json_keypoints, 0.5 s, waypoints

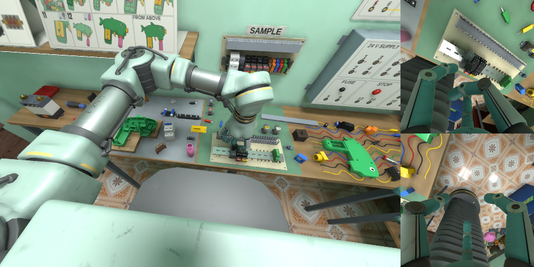R 199 -502 159, 0 0 -100, -100 0 0, 73, tips 0 -45 147, 38 22 147, -38 22 147. L 386 -90 109, 10 -6 -99, 88 -47 11, 40, tips 0 -26 110, 25 -14 147, -25 -14 147. Base. Head 7 55. Camera 96 5 546, 57 7 -82, 12 -99 0
{"right": {"points": [199.0, -502.0, 278.9, 246.0, -502.0, 159.0, 152.7, -502.0, 158.7], "thumb": [0.0, -45.3, 146.7], "index": [38.4, 22.1, 146.8], "middle": [-38.4, 22.1, 146.8]}, "left": {"points": [374.6, -83.3, 228.7, 412.3, -103.9, 112.7, 360.1, -76.0, 106.1], "thumb": [0.0, -26.2, 109.7], "index": [24.9, -14.0, 147.2], "middle": [-24.8, -14.2, 147.0]}, "base": [0.0, 0.0, 0.000], "head": [0.122, 0.953]}

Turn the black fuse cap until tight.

{"right": {"points": [199.0, -502.0, 278.6, 246.0, -502.0, 158.8, 152.7, -502.0, 158.5], "thumb": [0.0, -45.3, 146.8], "index": [38.8, 22.3, 146.9], "middle": [-38.8, 22.2, 146.9]}, "left": {"points": [384.3, -90.3, 226.9, 412.8, -76.3, 107.3, 362.4, -108.7, 106.5], "thumb": [0.0, -26.1, 109.2], "index": [24.9, -13.8, 148.0], "middle": [-25.1, -13.8, 147.6]}, "base": [0.0, -0.1, 0.000]}
